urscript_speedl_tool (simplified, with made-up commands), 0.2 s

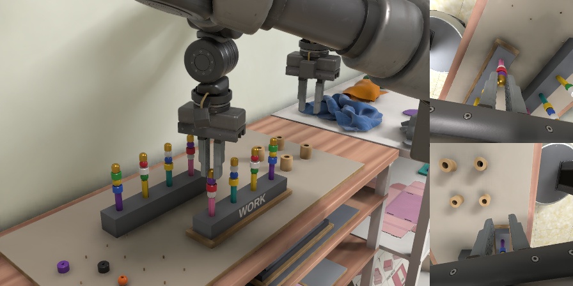R 220 334 1005, 0 100 0, 87 0 -50, 25. L -5 371 748, 0 100 0, -91 0 40, 14. Base. Camera 521, 0 39 92, 100 0 0

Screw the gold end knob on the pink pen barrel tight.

right: speedl(in_tool([0.000, 0.000, 0.000, 0.00, 0.00, 0.00]), a=5)
right: rq_move(197)
left: speedl(in_tool([0.000, 0.000, 0.000, 0.00, 0.00, 0.00]), a=5)
left: rq_move(197)
set_base([0.000, 0.000, 0.00])
